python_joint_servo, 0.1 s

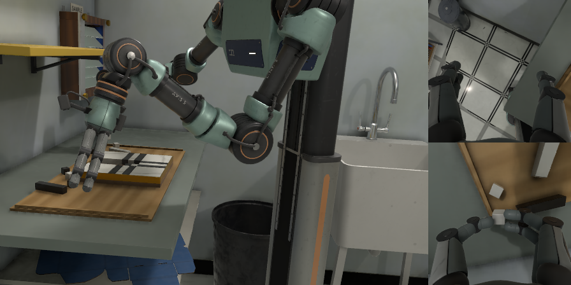R joints 12 53 61 52 -84 -76, 418 -639 54, 0 0 -100, 60 80 0, 15, tips 0 -17 129, 12 14 131, -12 14 131. L joints 16 -7 110 -17 -104 83, 546 242 175, 36 16 -92, 3 -99 -16, 126, tips 0 75 145, 12 -74 147, -12 -74 147. Torso joints 797. Base. Camera 562 973 410, -35 -91 -22, -94 34 6
right.servo_j([0.205, 0.925, 1.060, 0.906, -1.459, -1.325])
right.gripper.move(0.015)
right.move_thumb(0.000, -0.017, 0.129)
right.move_index(0.012, 0.014, 0.131)
right.move_middle(-0.012, 0.014, 0.131)
left.servo_j([0.283, -0.127, 1.923, -0.293, -1.820, 1.455])
left.gripper.move(0.126)
left.move_thumb(0.000, 0.075, 0.145)
left.move_index(0.012, -0.074, 0.147)
left.move_middle(-0.012, -0.074, 0.147)
torso.move(0.797)
base.move(0.000, 0.000, 0.000)

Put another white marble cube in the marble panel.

right.servo_j([0.110, 0.981, 1.220, 0.978, -1.485, -1.090])
right.gripper.move(0.000)
right.move_thumb(0.000, -0.011, 0.127)
right.move_index(0.012, 0.010, 0.129)
right.move_middle(-0.012, 0.009, 0.129)
